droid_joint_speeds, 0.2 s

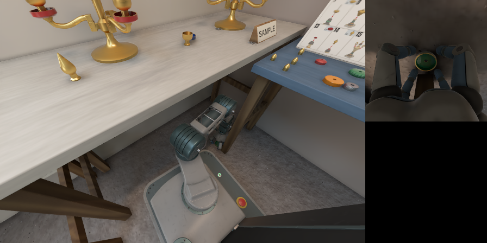R joints 15 63 79 81 1 20 52, 300 -430 20, -2 0 -100, -64 -77 2, 71, tips 0 -45 157, 45 0 158, 0 45 158, -45 0 158. Torso joints 12. Base. Head -33 51. Camera 4 121 979, 53 -34 -77, -54 -84 0

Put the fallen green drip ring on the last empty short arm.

[0.00, 0.00, 0.00, 0.00, 0.00, 0.00, 0.00, 0.60, 0.000, 0.026, 0.000, -0.026, 0.000, 0.000, 0.000, -0.025, 0.000, 0.031, 0.000, 0.000, 0.000, 0.000, 0.000, 0.00, 0.00, 0.00]
